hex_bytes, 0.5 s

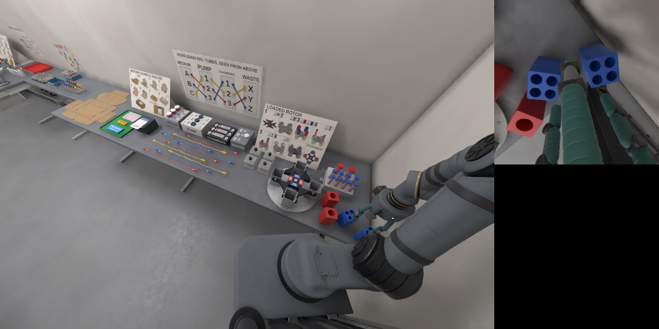R 500 697 233, 4 100 -1, 91 -4 -42, 71. Base. Camera 1631, 0 79 61, 100 0 0

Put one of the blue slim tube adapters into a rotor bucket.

7139B08777E27FB7F0727800800800
